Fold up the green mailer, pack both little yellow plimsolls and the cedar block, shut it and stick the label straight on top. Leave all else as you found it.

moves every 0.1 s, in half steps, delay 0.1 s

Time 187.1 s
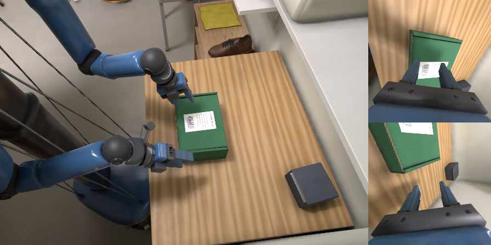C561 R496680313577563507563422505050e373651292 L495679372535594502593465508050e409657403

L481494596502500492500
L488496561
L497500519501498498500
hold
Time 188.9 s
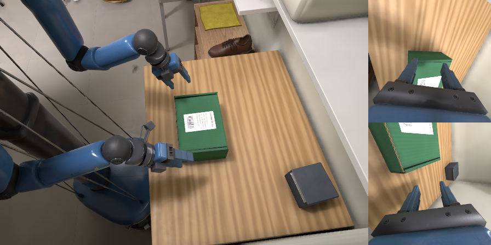C561 R496680313577563507563422505050e373651292 L492677390541591504591459508060e398657407

done
